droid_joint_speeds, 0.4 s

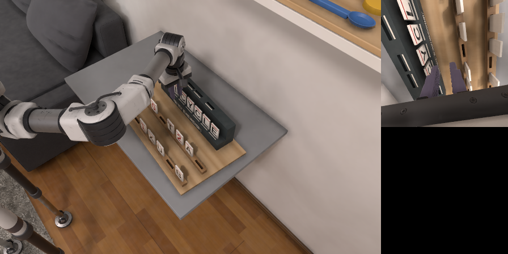R joints 53 104 -96 92 -76 83 -55, 785 -64 165, 1 0 -100, -100 -5 -1, 21. Torso joints 595. Base. Camera 422 -733 987, 32 50 -81, 84 -54 0

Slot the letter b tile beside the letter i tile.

[0.53, -0.02, 0.00, 0.29, -0.06, -0.07, -0.25, 0.81, 0.000, 0.000, 0.000, 0.000]
